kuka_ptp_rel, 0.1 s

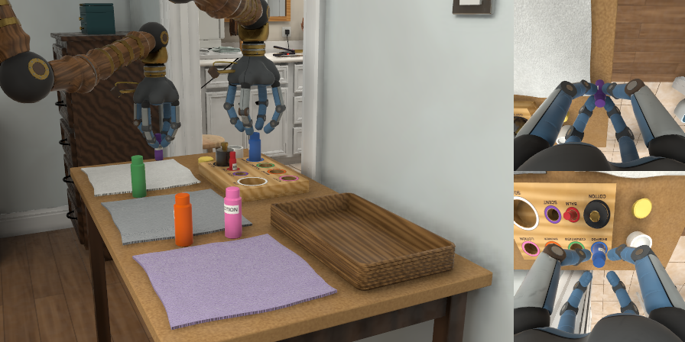R joints -5 61 -73 50 57 -83 7, 757 132 121, 1 0 -100, 70 71 0, 49, tips 0 -35 179, 35 0 179, 0 34 179, -35 0 179. L joints -56 24 87 105 -24 -104 -82, 558 346 58, 0 0 -100, -71 70 0, 18, tips 0 21 178, 19 0 179, 0 -17 179, -19 0 179. Torso joints 506. Base. Camera 161 -1191 408, 40 88 -27, 91 -42 0

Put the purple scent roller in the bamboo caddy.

R: PTP_REL {A1 1.95, A2 0.27, A3 -0.60, A4 3.59, A5 0.33, A6 -1.69, A7 1.33}
R: GRIP(48.8)
L: PTP_REL {A1 0.18, A2 0.14, A3 -0.30, A4 0.35, A5 -0.20, A6 -0.42, A7 -0.10}
L: GRIP(2.6)
